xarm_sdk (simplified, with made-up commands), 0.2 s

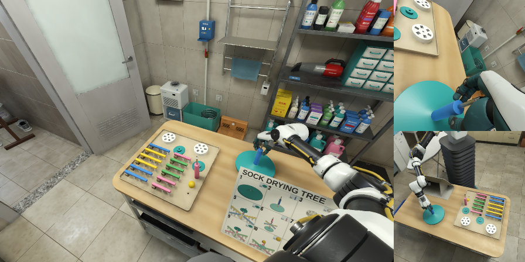R 404 -611 137, 0 0 -100, 100 -1 0, 26, tips 14 26 124, 23 67 125, 6 67 125, -10 41 58, -22 40 53. Base. Head -30 42. Camera 63 -49 790, 64 -37 -67, -50 -87 0
arm.set_servo_cartesian([404.5, -611.1, 137.3, -179.8, 0.2, 89.3])
arm.set_gripper_position(229)
arm.move_thumb(14.1, 26.1, 124.5)
arm.move_index(23.3, 66.8, 125.2)
arm.move_middle(5.6, 67.0, 125.3)
arm.move_ring(-9.9, 41.2, 58.4)
arm.move_little(-21.8, 40.2, 53.1)
base.move(0.0, 0.0, 0.0)
head.move(-30.0, 41.9)

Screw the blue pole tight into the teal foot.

arm.set_servo_cartesian([405.1, -610.4, 137.4, -179.8, 0.2, 105.3])
arm.set_gripper_position(238)
arm.move_thumb(14.4, 25.8, 124.5)
arm.move_index(23.3, 67.7, 125.2)
arm.move_middle(6.6, 67.8, 125.3)
arm.move_ring(-10.0, 40.0, 63.6)
arm.move_little(-21.0, 39.8, 57.1)
